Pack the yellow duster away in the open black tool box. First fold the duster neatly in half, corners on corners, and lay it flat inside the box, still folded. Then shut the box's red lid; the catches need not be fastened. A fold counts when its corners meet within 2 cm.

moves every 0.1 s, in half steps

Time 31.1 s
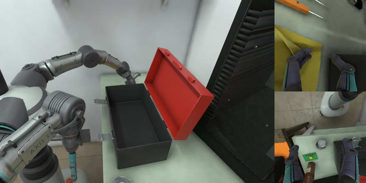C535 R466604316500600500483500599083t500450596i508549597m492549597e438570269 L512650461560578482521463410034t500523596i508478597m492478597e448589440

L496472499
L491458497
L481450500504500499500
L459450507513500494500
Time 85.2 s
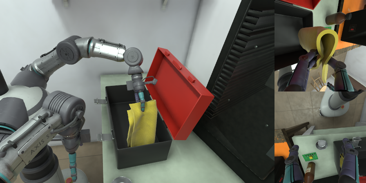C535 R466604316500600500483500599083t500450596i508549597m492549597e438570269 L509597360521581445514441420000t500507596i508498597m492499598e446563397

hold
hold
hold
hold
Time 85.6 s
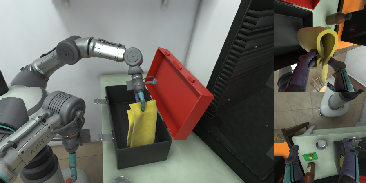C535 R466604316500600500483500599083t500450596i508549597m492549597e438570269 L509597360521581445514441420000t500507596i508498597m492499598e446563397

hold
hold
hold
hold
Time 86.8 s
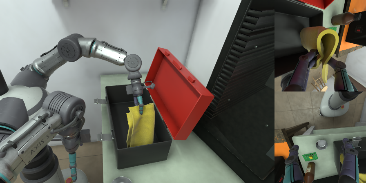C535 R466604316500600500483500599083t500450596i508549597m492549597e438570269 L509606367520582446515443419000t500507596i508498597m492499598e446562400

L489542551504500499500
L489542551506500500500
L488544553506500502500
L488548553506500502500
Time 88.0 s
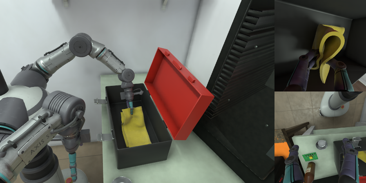C535 R466604316500600500483500599083t500450596i508549597m492549597e438570269 L501639401518589458518455412000t500507596i508498597m492499598e448567418

L490548547506500502500
L489544545506500502500
L489540543508500503500
L491534539508500501500
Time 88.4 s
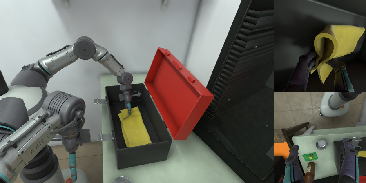C535 R466604316500600500483500599083t500450596i508549597m492549597e438570269 L499648411517591463518460410000t500507595i508498597m492499598e450572423

L493528533
L493522527504500501500
L495516520504498501500
L496508511
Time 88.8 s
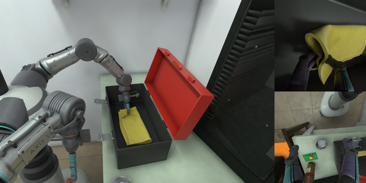C535 R466604316500600500483500599083t500450596i508549597m492549597e438570269 L498652416517592465519462409000t500507595i508498597m492499598e450574426

L498504506
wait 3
Lt500473479i500523484m500524482
Lt500488492i500506494m500507493
Lt500511500i500485500m500484499
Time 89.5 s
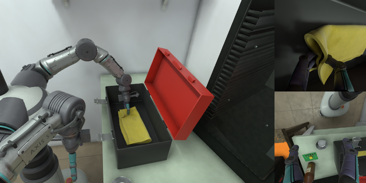C535 R466604316500600500483500599083t500450596i508549597m492549597e438570269 L497653417517592465519462409000t500507595i508497597m492498598e450575426

Lt500519501i500478500m500478499
Lt500523501i500476500m500476499
Lt500516500i500484499m500483499
Lt500506499i500493499m500493499
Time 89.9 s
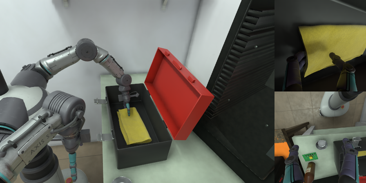C535 R466604316500600500483500599083t500450596i508549597m492549597e438570269 L497653417517592465519462409039t500526596i508475597m492476597e450575426

Lt500501500i500499500m500499500
Lt500499500
Li500501500
Lt500499500
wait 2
L499496504504500501500t500502500i500498500m500498500
L497490508510500501500
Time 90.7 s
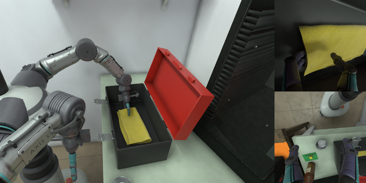C535 R466604316500600500483500599083t500450596i508549597m492549597e438570269 L497653417516593466519463409041t500527596i508474597m492475597e450574426

L497482514516500503500
L497474516521498505500
L496462511526498505500i500499500m500499500
L497452503527498503500
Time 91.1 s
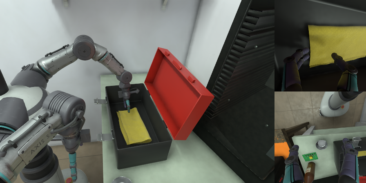C535 R466604316500600500483500599083t500450596i508549597m492549597e438570269 L497647420514597481521478405044t500528596i508473597m492473597e450569419

L498444489523498495500
L496442475519498488500
L494440462514498477500
L493442453510498470500
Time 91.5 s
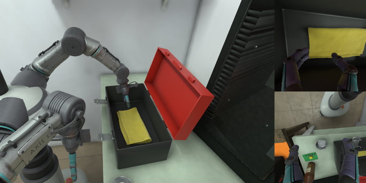C535 R466604316500600500483500599083t500450596i508549597m492549597e438570269 L496635415523597495521490403045t500528596i508472597m492473597e443559408

L488442449509500469500
L480444447509500474500
L467448444508500477500
L456454444506498483500
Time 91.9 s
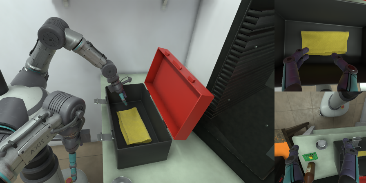C535 R466604316500600500483500599083t500450596i508549597m492549597e438570269 L492623404542591502520493402045t500528596i508472597m492472597e430549397

L460466457504498489500e442476465
L473478469504500495500e462486482
L486488485
L495496496500500500500
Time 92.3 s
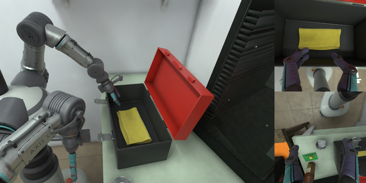C535 R466604316500600500483500599083t500450596i508549597m492549597e438570269 L486617397547588505520494402045t500528596i508472597m492472597e421546391

hold
hold
R500496500 L500496500
R500488500e500490500 L500488500e500490500
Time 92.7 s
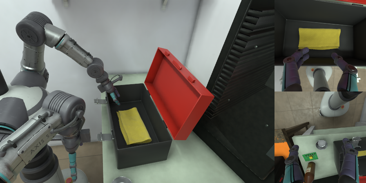C535 R466603316500600500483500599083t500450596i508549597m492549597e438570269 L486617397547588505520494402045t500528596i508472597m492472597e421546391

R500478500e500476500 L500478500e502476501
R500466500e500464500 L500466500e502464501
R500456500e500458500 L500456500e498458499
R498448499e499454502 L500448500e494456498
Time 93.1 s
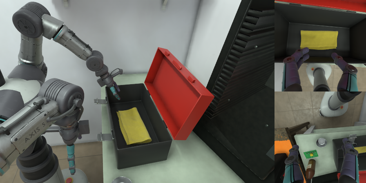C535 R466595316500600500483500599083t500450596i508549597m492549597e438563269 L486608397547588505520494402045t500528596i508472597m492472597e421539391

R498450499e499454502 L500448500e494456498
R500454500e500456500 L500456500e498458499
R500458500e502458501 L500460500e500458500
R499458502e502458501 L500460500e500458500
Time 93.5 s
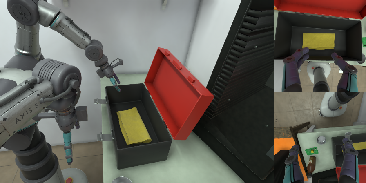C535 R466585316500600500483500599083t500450596i508549597m492549597e437553269 L486598397547588505520494402045t500528596i508472597m492472597e420529391

R499458502e500458500 L498458499e499458502
R500458500e500458500 L498456499e497458501
R500460500e500460500 L499460502e500458500
R500460500e500460500 L499460502e502460501
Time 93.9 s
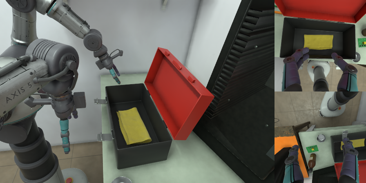C535 R466576316500600500483500599083t500450596i508549597m492549597e437544269 L486590397547588505520494402045t500528596i508472597m492472597e420520391

R500460500e500460500 L500460500e500460500
R500460500e500460500 L500460500e500460500
R500458500e500460500 L500460500e500460500
R500460500e500460500 L500460500e500460500
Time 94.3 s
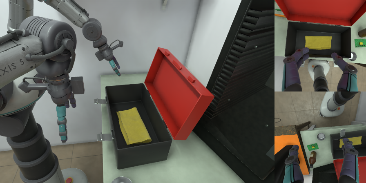C535 R466567316500600500483500599083t500450596i508549597m492549597e437536269 L486581397547588505520494402045t500528596i508472597m492472597e420512391

R500460500e500460500 L500460500e500460500
R500460500e500460500 L500460500e500460500
R500464500e501462498 L500464500e502460501
R497474501e503468497 L500474500e508464501
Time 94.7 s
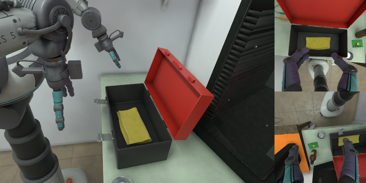C535 R466559316500600500483500599083t500450596i508549597m492549597e437527269 L486573397547588505520494402045t500528596i508472597m492472597e421503391

R498488499e501482498 L500486500e506478500
R500496500
hold
hold
hold
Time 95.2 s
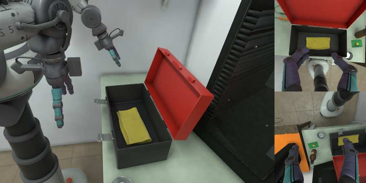C535 R466559316500600500483500599083t500450596i508549597m492549597e438525269 L486572397547588505520494402045t500528596i508472597m492472597e421500391

L506498500507506498500t500498500i500502500m500502500
L516500501517510495500t500495500i500505500m500505500
L525500502523516493500e513510486
L528500503525518494500t500495500i500505500m500505500e515512488
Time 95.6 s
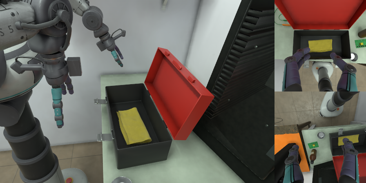C535 R466559316500600500483500599083t500450596i508549597m492549597e438524269 L489572397550586510513504401038t500525596i508476597m492476597e423502389

L530500504528520493500i500502500m500502500e515514482
L530500504530520493500t500486497i500511498m500511498e516514484
L531500502530520493500t500498500i500502500m500502500e517512493
L531500502528520493500t500490498i500508499m500508499e519510500
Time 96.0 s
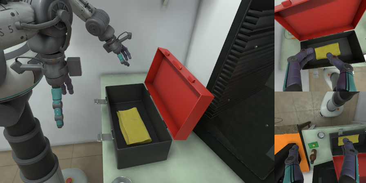C535 R466559316500600500483500599083t500450596i508549597m492549597e438525269 L496572398556580520499525403022t500516595i508482596m492483596e427505386

L531500502529520491500t500505502i500497501m500497501e518510502
L528500503529520491500t500504501e520512503
L528500503530520493500e520512503
L530500504530520493500e522512503
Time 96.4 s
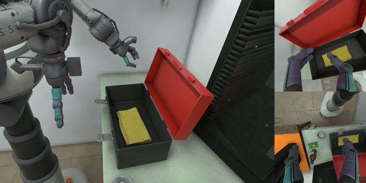C535 R466559316500600500483500599083t500450596i508549597m492549597e438524269 L502572399564572528487545412028t500520596i508480597m492481597e431507387

L532500505529520491500e520514503
L533500503529520491500e520516503
L531500502530520492500e520516503
L530500504530520492500e520516503
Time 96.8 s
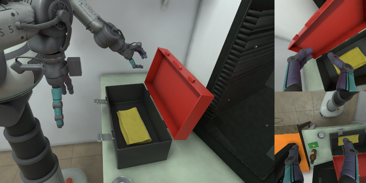C535 R466559316500600500483500599083t500450596i508549597m492549597e438525269 L509572400573561532479564426030t500521596i508480597m492480597e436510388

L530500504530522493500e521516507
L531500502530522493500e523514514
L531500502529520491500e524514521
L530500504529520491500e524516523
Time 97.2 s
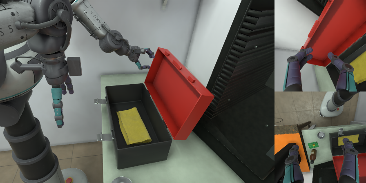C535 R466559316500600500483500599083t500450596i508549597m492549597e438524269 L516572400581549532473580446030t500521596i508480597m492480597e441514391

L530500504528520493500e523518525
L530500504528520493500e523518525
L530500504530520493500e523520525
L530500504530520492500e522522527
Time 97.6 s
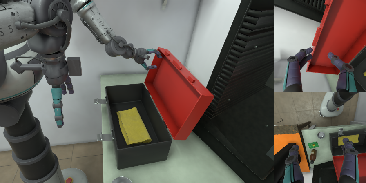C535 R466559316500600500483500599083t500450596i508549597m492549597e438525269 L523573401588538529471591469030t500521596i508480597m492480597e446518396

L530500506529520491500e522522527
L533502507526518492500e522526527
L545506509521514495500e527538533
L557514511511508498500e531550534
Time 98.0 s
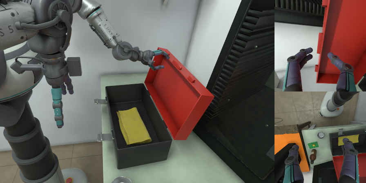C535 R466559316500600500483500599083t500450596i508549597m492549597e438525269 L531573403593528524473596491030t500521596i508480597m492480597e451524402

L564518516e531562519
L566520518
L553522512
L538522507
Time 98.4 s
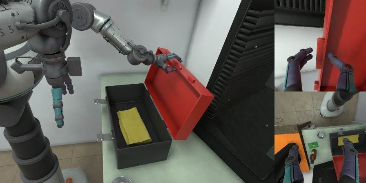C535 R466559316500600500483500599083t500450596i508549597m492549597e438525269 L545578406593528523473596493030t500521596i508480597m492480597e457538405

L518520504
L502518501
L490510499
L480502495499500502500
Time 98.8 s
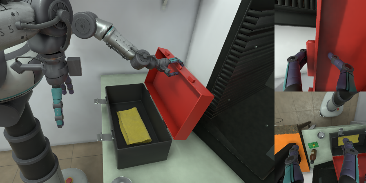C535 R466559316500600500483500599083t500450596i508549597m492549597e438525269 L546582406593528523473596493030t500521596i508480597m492480597e458543404

L473494493501500504500
L467490491500500506500
L459488490497500508500
L449486489497500509500
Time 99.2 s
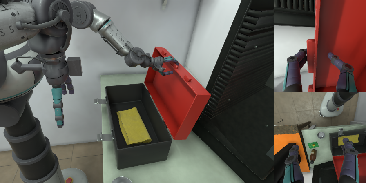C535 R466559316500600500483500599083t500450596i508549597m492549597e438525269 L539580405592532523469595492031t500521596i508478597m492479597e456534405

L439486485497500514500i500502499m500502499
L435490486497500516500
L431494485497500516500e471448509
L431496485497500516500e473454512
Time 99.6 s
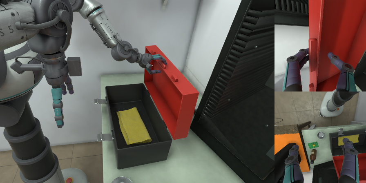C535 R466559316500600500483500599083t500450596i508549597m492549597e438525269 L526578401588542522459591490030t500521596i508480596m492480596e450522406

L434500483496500518500i500501500m500501500
L436506484496500518500
L438508485497500516500
L441510486495500515500i500500501m500500501
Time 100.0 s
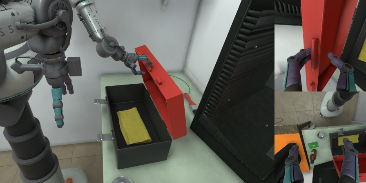C535 R466559316500600500483500599083t500450596i508549597m492549597e438524269 L512579398582553520448585488029t500521596i508480596m492480596e444514406

L449514489495500513500
L456516491499500510500
L467512493499500508500
L475510493498500506500
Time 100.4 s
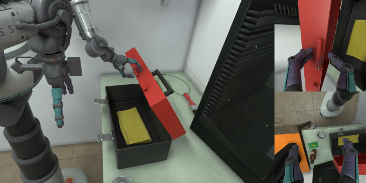C535 R466559316500600500483500599083t500450596i508549597m492549597e438524269 L502582395577560519441580486030t500521596i508480597m492480597e442511406

L484506497
hold
hold
hold
L502498501500498500500t500502500i500497500m500496500
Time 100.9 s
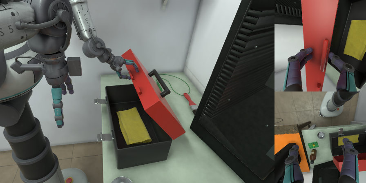C535 R466559316500600500483500599083t500450596i508549597m492549597e438524269 L500583395577561518440579485031t500522596i508480597m492480597e441511406

L501498498t500506500i500493500m500493500
L497500497t500511500i500490500m500490500
L492504497501500498500t500514499i500488499m500488499
L488510498t500517498i500488499m500488499
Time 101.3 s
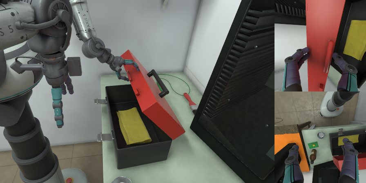C535 R466559316500600500483500599083t500450596i508549597m492549597e438524269 L499583395577561519441579485050t500532596i508472597m492471597e442511406

L486512497501500498500t500517497i500488499m500488499
L484516497501500496500t500513498m500492500
L482520496501500496500i500495500
L479524495501500496500t500501500
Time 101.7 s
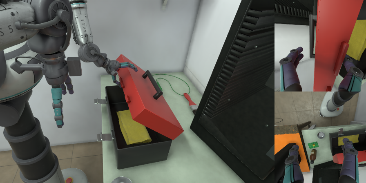C535 R466559316500600500483500599083t500450596i508549597m492549597e438524269 L496587394578559520443581486080t500551593i508460596m492460597e443513405

L477528494501500496500t500497501e520526509
L477534494499500496500t500495502e528536518
L475538493500500494500t500493503e531542513
L475540493502500494500t500492503e530544500
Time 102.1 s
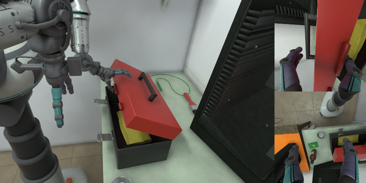C535 R466559316500600500483500599083t500450596i508549597m492549597e438525269 L491594392580556520446583486079t500550594i508460597m492460597e449520407

L477542494502500494500t500491503e528548497
L480542495502500494500t500491502e527552501
L482542496502500494500t500491502e525552496
L484540497t500491502e521552501
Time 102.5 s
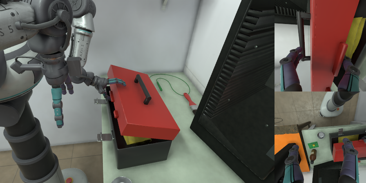C535 R466559316500600500483500599083t500450596i508549597m492549597e438525269 L486603391582553521449585488073t500544595i508460597m492460597e455531407

L486534497499500496500e517550506
L492520499t500493501e510532508
L498506499t500494501
hold
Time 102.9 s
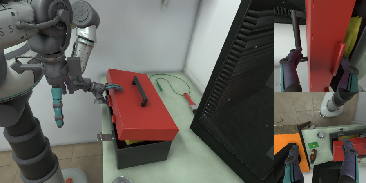C535 R466559316500600500483500599083t500450596i508549597m492549597e438524269 L484608391583551521451586487069t500540596i508460597m492460597e457538408

Lt500496501
L500502500
L494512500501500498500
L490520499503500497500t500497500
